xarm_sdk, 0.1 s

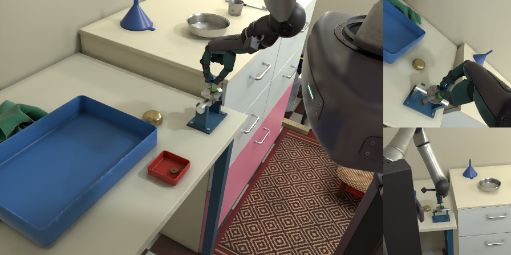R 304 -337 914, 16 -6 -99, 93 -33 17, 5, tips 15 35 124, 24 54 126, 7 56 125, -10 41 61, -22 40 56. Camera 247 475 1373, 10 -79 -61, -98 -18 7
arm.set_servo_cartesian([304.0, -337.3, 913.9, 170.5, 0.0, 70.3])
arm.set_gripper_position(46)
arm.move_thumb(14.6, 35.1, 124.4)
arm.move_index(24.4, 54.2, 126.2)
arm.move_middle(6.9, 56.4, 125.0)
arm.move_ring(-9.6, 40.8, 61.4)
arm.move_little(-21.7, 40.2, 55.5)

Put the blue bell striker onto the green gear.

arm.set_servo_cartesian([304.1, -337.4, 911.3, 170.5, 0.0, 70.3])
arm.set_gripper_position(0)
arm.move_thumb(15.9, 39.0, 123.5)
arm.move_index(23.6, 51.1, 125.3)
arm.move_middle(6.9, 55.8, 124.7)
arm.move_ring(-9.7, 40.8, 61.3)
arm.move_little(-21.5, 40.2, 55.5)
